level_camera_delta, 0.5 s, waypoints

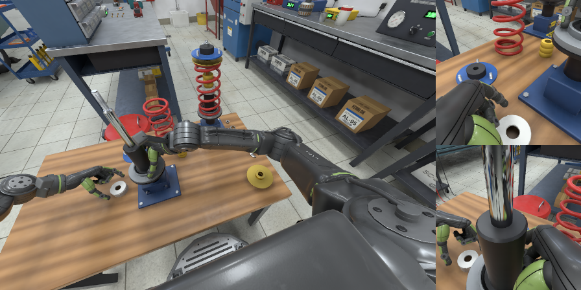R -241 426 272, -49 81 -33, -57 0 82, 53, tips 16 0 125, 15 92 126, 6 45 63, -10 43 55, -22 41 51. L -397 540 248, 57 81 -11, -18 0 -98, 52, tips 15 -1 125, 15 -93 125, 6 -44 74, -10 -40 66, -22 -39 60. Base. Camera 1205, 0 77 64, 100 0 0

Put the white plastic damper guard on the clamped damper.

R537480545499503500507t499495500i500507500m500498510r500498507l501498505 L500525500500500501501t500500500i500500500m500500500r500500499l500500500 B500500500
